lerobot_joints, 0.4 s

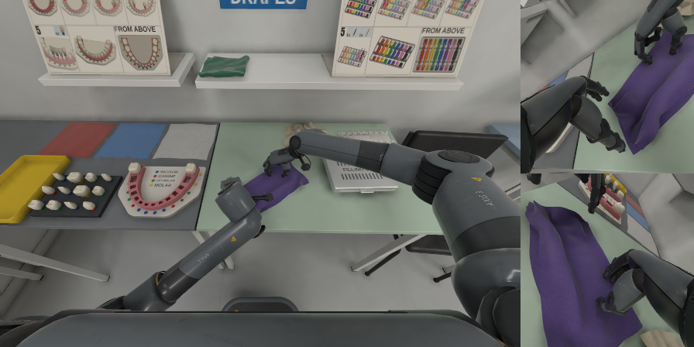R joints 62 42 -79 77 103 -39 -43, 611 -67 797, 0 -1 -100, 24 97 -1, 39, tips 17 19 123, 26 74 124, 6 75 125, -13 40 67. L joints 4 19 -48 117 -21 -90 68, 464 78 842, 5 0 -100, -95 -31 -5, 92, tips 17 8 123, 29 -101 124, 6 -101 125, -13 -40 67. Torso joints 673. Base. Head 0 52. Camera 125 0 1421, 61 0 -79, 0 -100 0
{"right_j1.pos": 62.3, "right_j2.pos": 42.2, "right_j3.pos": -78.9, "right_j4.pos": 77.3, "right_j5.pos": 102.6, "right_j6.pos": -39.5, "right_j7.pos": -42.9, "right_grip.pos": 41, "right_thumb_x.pos": 16.6, "right_thumb_y.pos": 18.7, "right_thumb_z.pos": 123.4, "right_index_x.pos": 26.0, "right_index_y.pos": 74.3, "right_index_z.pos": 124.1, "right_middle_x.pos": 5.6, "right_middle_y.pos": 74.6, "right_middle_z.pos": 124.6, "right_ring_x.pos": -13.1, "right_ring_y.pos": 39.8, "right_ring_z.pos": 66.8, "left_j1.pos": 4.2, "left_j2.pos": 18.9, "left_j3.pos": -48.3, "left_j4.pos": 116.5, "left_j5.pos": -21.3, "left_j6.pos": -89.5, "left_j7.pos": 68.0, "left_grip.pos": 96, "left_thumb_x.pos": 16.5, "left_thumb_y.pos": 7.7, "left_thumb_z.pos": 123.1, "left_index_x.pos": 28.6, "left_index_y.pos": -101.0, "left_index_z.pos": 124.5, "left_middle_x.pos": 5.6, "left_middle_y.pos": -101.3, "left_middle_z.pos": 124.6, "left_ring_x.pos": -13.1, "left_ring_y.pos": -40.2, "left_ring_z.pos": 66.7, "t1.pos": 673.2, "forward.pos": 0.0, "left.pos": 0.0, "turn_left.pos": 0.0, "pan.pos": 0.1, "tilt.pos": 52.1}

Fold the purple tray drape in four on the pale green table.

{"right_j1.pos": 63.5, "right_j2.pos": 44.4, "right_j3.pos": -78.9, "right_j4.pos": 80.5, "right_j5.pos": 101.8, "right_j6.pos": -39.9, "right_j7.pos": -39.8, "right_grip.pos": 41, "right_thumb_x.pos": 16.6, "right_thumb_y.pos": 18.6, "right_thumb_z.pos": 123.4, "right_index_x.pos": 26.1, "right_index_y.pos": 74.4, "right_index_z.pos": 124.8, "right_middle_x.pos": 5.6, "right_middle_y.pos": 74.7, "right_middle_z.pos": 124.8, "right_ring_x.pos": -13.1, "right_ring_y.pos": 39.8, "right_ring_z.pos": 66.9, "left_j1.pos": 4.4, "left_j2.pos": 20.1, "left_j3.pos": -47.3, "left_j4.pos": 117.4, "left_j5.pos": -18.6, "left_j6.pos": -87.8, "left_j7.pos": 65.6, "left_grip.pos": 94, "left_thumb_x.pos": 16.5, "left_thumb_y.pos": 6.7, "left_thumb_z.pos": 123.1, "left_index_x.pos": 28.9, "left_index_y.pos": -100.2, "left_index_z.pos": 124.6, "left_middle_x.pos": 5.6, "left_middle_y.pos": -100.3, "left_middle_z.pos": 124.6, "left_ring_x.pos": -13.2, "left_ring_y.pos": -40.3, "left_ring_z.pos": 66.4, "t1.pos": 673.2, "forward.pos": 0.1, "left.pos": 0.0, "turn_left.pos": 0.0, "pan.pos": 0.1, "tilt.pos": 52.1}
